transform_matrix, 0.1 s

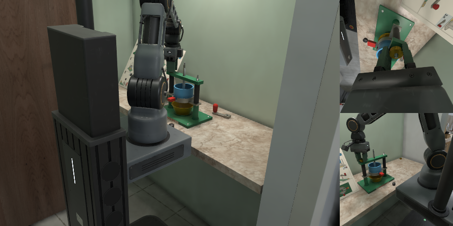R 400 263 213, 1 0 -100, 84 55 1, 30. Base. Camera -517 -776 591, 60 69 -40, 76 -65 2
matrix: -0.548 0.836 0.012 0.400 0.836 0.548 -0.001 0.263 -0.007 0.009 -1.000 0.213; gripper: 0.030
base: 0.000 0.000 0.000

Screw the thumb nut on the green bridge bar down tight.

matrix: -0.532 0.847 0.013 0.400 0.847 0.532 0.000 0.263 -0.007 0.011 -1.000 0.212; gripper: 0.000
